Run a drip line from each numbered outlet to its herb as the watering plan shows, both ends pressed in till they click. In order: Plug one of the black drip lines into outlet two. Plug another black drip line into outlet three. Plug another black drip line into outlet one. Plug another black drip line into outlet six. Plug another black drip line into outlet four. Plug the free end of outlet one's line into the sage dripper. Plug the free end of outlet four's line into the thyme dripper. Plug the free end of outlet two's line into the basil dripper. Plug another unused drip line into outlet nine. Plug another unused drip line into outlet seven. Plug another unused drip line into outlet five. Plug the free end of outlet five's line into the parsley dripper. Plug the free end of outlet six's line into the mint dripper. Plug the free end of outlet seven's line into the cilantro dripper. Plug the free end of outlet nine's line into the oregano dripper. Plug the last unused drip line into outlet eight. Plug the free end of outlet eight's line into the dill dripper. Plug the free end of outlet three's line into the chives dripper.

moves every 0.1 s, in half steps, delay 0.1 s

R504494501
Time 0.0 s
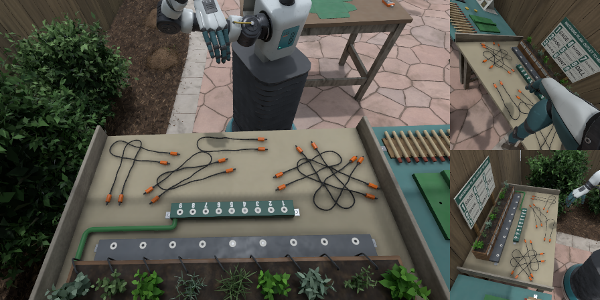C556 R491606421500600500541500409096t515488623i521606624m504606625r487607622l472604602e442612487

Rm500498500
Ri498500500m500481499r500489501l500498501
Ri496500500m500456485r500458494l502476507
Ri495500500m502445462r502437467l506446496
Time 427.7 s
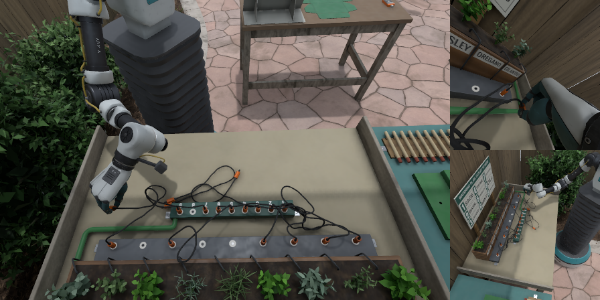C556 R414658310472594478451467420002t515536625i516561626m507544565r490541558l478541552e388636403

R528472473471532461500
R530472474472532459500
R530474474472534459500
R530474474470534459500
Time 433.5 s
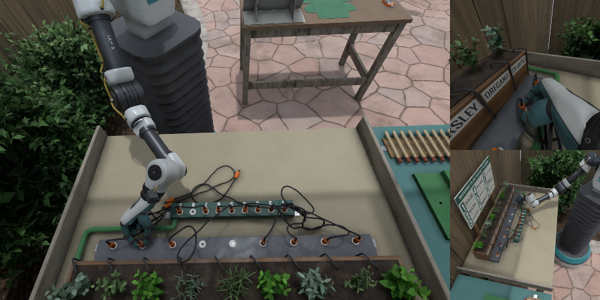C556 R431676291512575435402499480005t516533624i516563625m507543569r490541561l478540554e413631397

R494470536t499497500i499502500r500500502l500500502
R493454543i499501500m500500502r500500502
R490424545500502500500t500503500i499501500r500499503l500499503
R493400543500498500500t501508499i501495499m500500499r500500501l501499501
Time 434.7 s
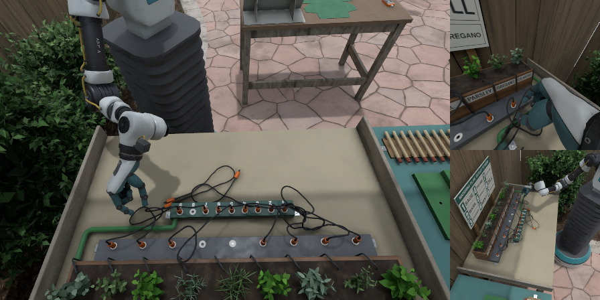C556 R434651309531585457425494434014t514526624i515567625m506543574r490540565l479539559e386636404

R522496521511442515500
R522496521509442514500
R522498523509442514500
R521498525509442516500
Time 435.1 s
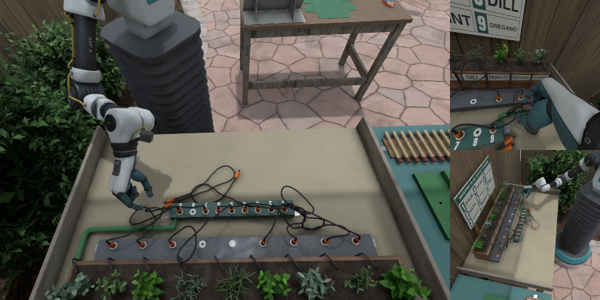C556 R438652314535591477458493409014t514526624i515567625m506543574r490540566l478539560e375631401

R521496525507442514500
R521496525507442514500
R519498525506446511500
R517498524506450509500
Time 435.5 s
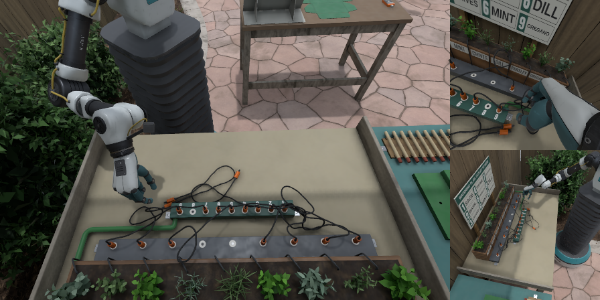C556 R442652319530595496498496400014t514526624i515567625m506543574r490540566l478539560e367625397

R514498521505458507500
R511496517503466505500
R508496512501476504500
R504496509502486502500
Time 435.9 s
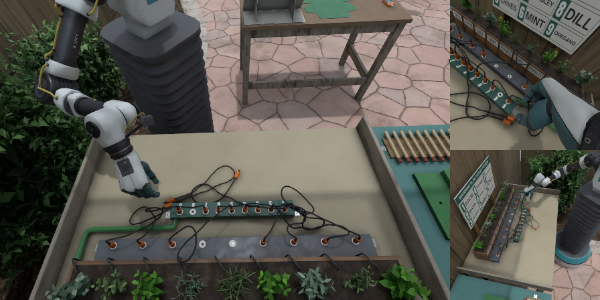C556 R444652323524597507528500404014t514526624i515567625m506543574r490540566l478539560e362619394

R505498505502494500500
R502498502
hold
hold
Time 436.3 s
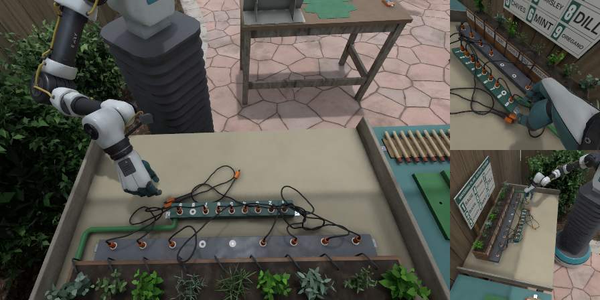C556 R445652324522597509534501406014t514526624i515567625m506543574r490540566l478539560e362618393

hold
R503502503498502500500t501504499i501498499
R503508505498504502500t502513497i502489497m500500498r500500498l500500498
R502518509496508501500t501505499i501497499m500501500r500500499l501500500
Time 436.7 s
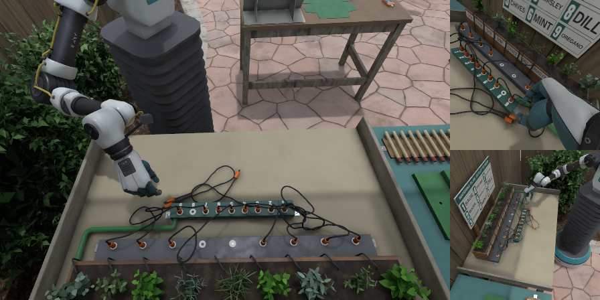C556 R445653325523597509534500406012t515528624i516566625m506543574r490540566l478539560e362618393

R502526509493512503500t501512497i501490497m500500498r500500498l501500498
R504536511493518503500t501517494i502484494m500500497r500500497l501500497
R505542507491522502500t502521492i503480492
R505548503489524502500t499490504i498509504m500500503r500500502l500500502
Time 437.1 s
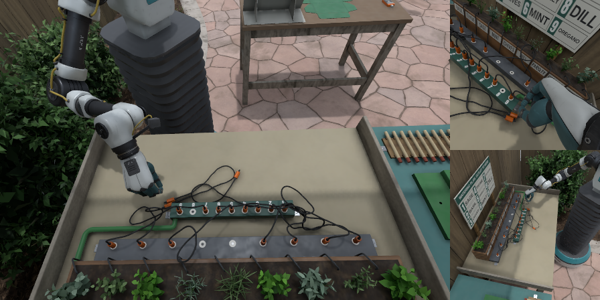C556 R445659326522598503524497403000t516542620i517553621m507543571r490540563l479539557e366626399

R504552499489524504500t499492503i498509504m500500503r500500502l500500502
R504548493491522504500t499489504i498510504r500500502
R504546489491522504500m500500501r500500502l500500501
R503540486491520502500
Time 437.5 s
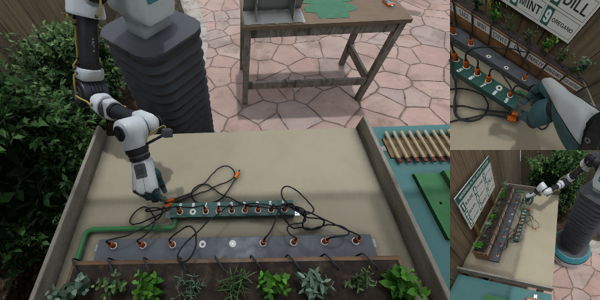C556 R445669324520598493509491401005t515533624i515562625m507543573r490540565l479539558e376636409

R505534487491516502500t500499500r500500501l500500501
R502522490493512503500
R501512494496508501500
R500504498
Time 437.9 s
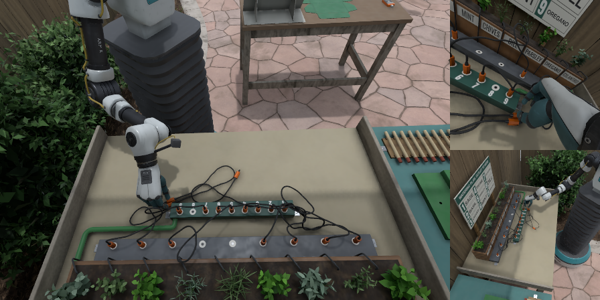C556 R446676322517598486499487401007t515531625i515563626m507543574r490540566l479539559e384640413

hold
hold
hold
R502506502
R502514502
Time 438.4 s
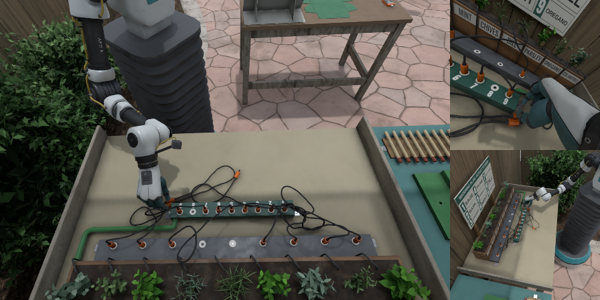C556 R446676321517597486498486401007t515531625i515563626m507543574r490540566l479539559e385640413

R501520504
R499520504
R502518502
R502514502
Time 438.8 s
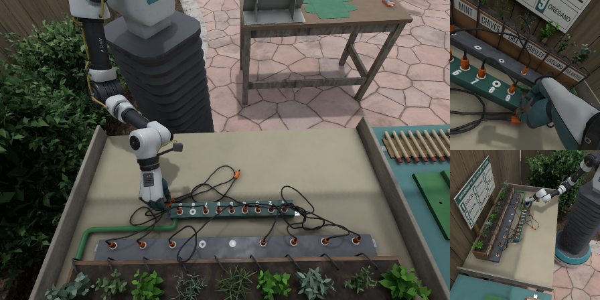C556 R446681321517597486498486401007t515531625i515563626m507543574r490540566l479539559e386641415

R501508504
R501508506
R500508508t500499500
R500510508
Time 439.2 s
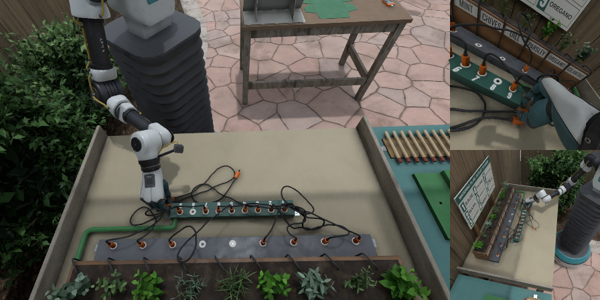C556 R446683322517597485498486401006t515532624i515563626m507543574r490540566l479539559e386642416

R500512508
R500514508t500502501i501494500
R500514508
R501514506i501494500
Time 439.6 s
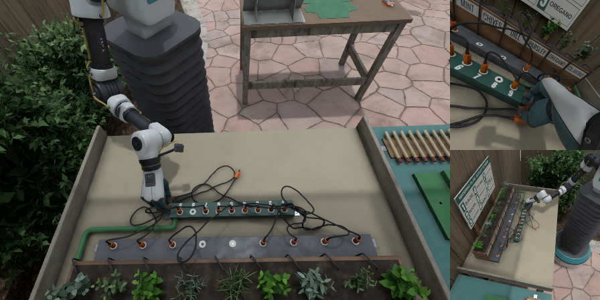C556 R446684323517597486498486401001t515535624i516560626m507543574r490540566l479539559e386642417

R501506504i500497499
Rt501506498i501492497m500500499r500500498l500500499
Rt501509497i501489496m500500497r500500497l501500497
Rr500500497
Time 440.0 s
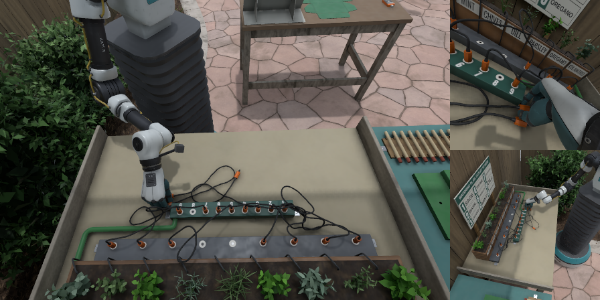C556 R446685324517597485498486401002t515534625i516560626m507543574r490540565l478539559e386642417

Rm500500497r500500497l501501497
Rm500500497r500500497l501501497
hold
Rm500500497r500500497l500500498
hold
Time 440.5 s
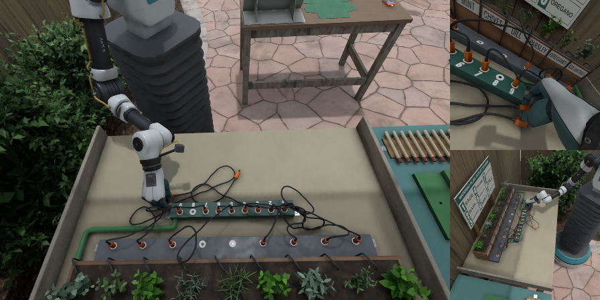C556 R446685324517597485498486401002t514534624i516559626m507544569r490540560l479540554e386642417

Rm500500497r500501497l500500498
R500500502
R501498504m500500497l500501498
R500498508m500500497r499501498
R499498516
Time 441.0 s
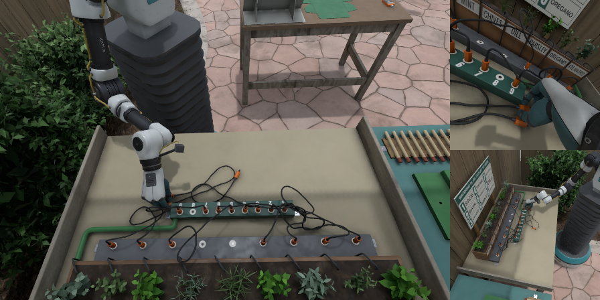C556 R446685324517597486498486401002t514534624i516559626m507544565r490541557l479540552e386642417

R499498522
R500498529m500501499r500502499l500501500
R501498533
R498498536
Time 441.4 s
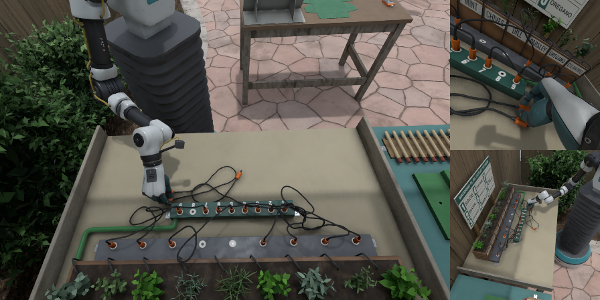C556 R445685328517597486498486401002t515534624i516559626m507544563r490542556l478541551e385643420

R496498538
R487500534
R478500528
R468498518
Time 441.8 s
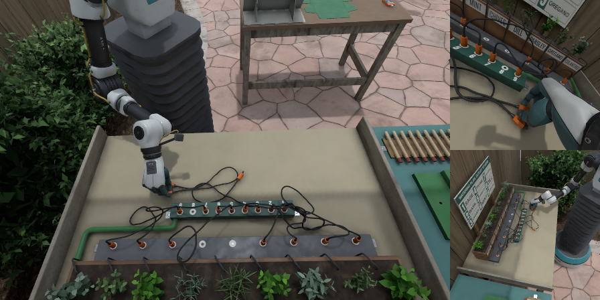C556 R443685335517597485497486401002t515535624i516559626m507545563r490543556l478542551e382644426

R464498507
R464498498
R466498495
R472498496
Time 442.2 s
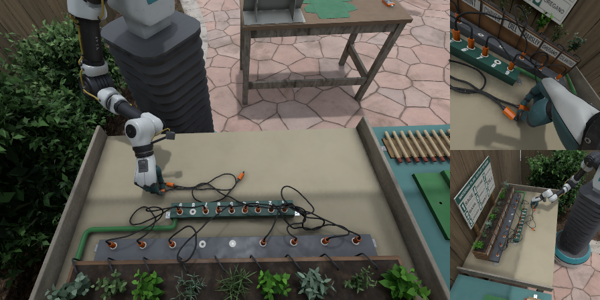C556 R436685336517597486497486401002t515535624i516558626m507545563r490543556l478542551e373641426

R476500497
R482500498
R488500499
R494500501t499504499i501496499
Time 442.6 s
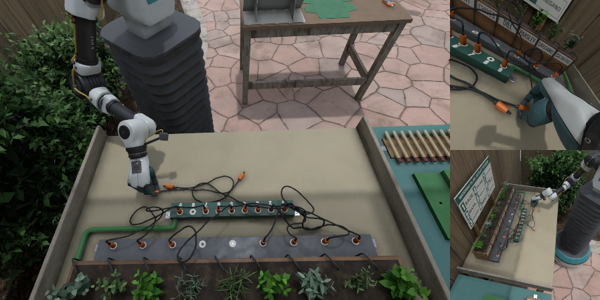C556 R432685335517597486498486401002t516535624i516558625m507545563r490543556l478542551e367639424

R498498500t499500500i500499500
Rt500498500i500502500
Rt500496500i499504500
Rt500494500i499506500m500500502r500499502l500499501
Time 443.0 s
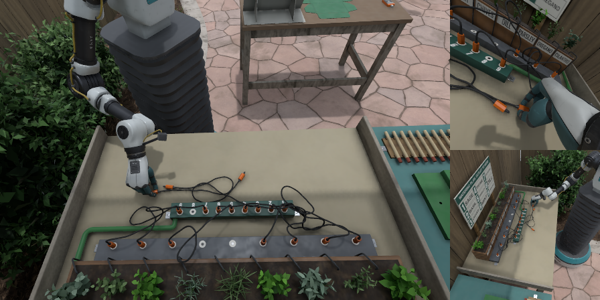C556 R431685335517597486498486401004t515533624i516560626m507545563r490543556l478542551e366638424

Ri499506500m500497504r500496503l500500503
Rt500495500i500503500m499499507r500499505l500499504
Rm499500504r500499503
Rm500500503r500501505l501498505
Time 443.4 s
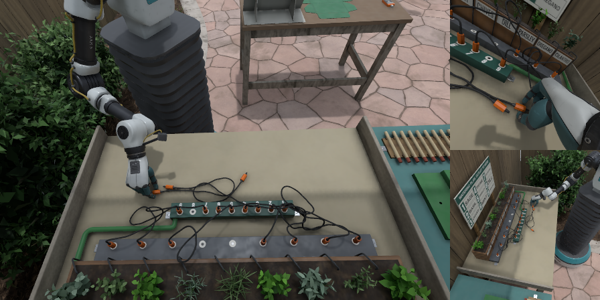C556 R431685335517597486498486401011t515528624i515566626m506543568r490541560l478541554e366638424

R502496500m500500502
R502492500m500500502r500501503
R502486502m500500502r500500502l500500502
R502480502t500501500m500500502
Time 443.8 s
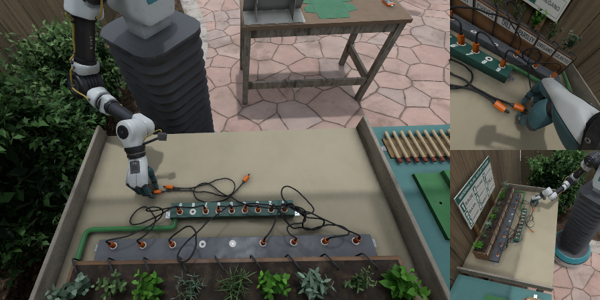C556 R431684335517597486498486401013t515526624i515566626m506543570r490541564l479539559e366638423

R502474502t500502500m500500502
R502470500m500500502r500499501
R502468500
R504474501m500501502l501500500
